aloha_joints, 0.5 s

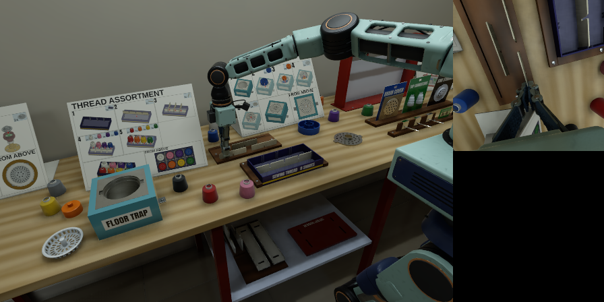R joints -10 83 64 56 -68 72 -29, 565 381 839, -1 2 -100, -100 0 1, 1. Torso joints 410. Base. Camera -217 626 1339, 81 -26 -52, -35 -93 -8
[-0.179, 1.454, 1.112, 0.980, -1.189, 1.254, -0.505, 0.01, 0.410, 0.000, 0.000, 0.000]

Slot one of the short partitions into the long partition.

[-0.131, 1.394, 1.163, 1.065, -1.194, 1.295, -0.540, 0.00, 0.410, 0.000, 0.000, 0.000]
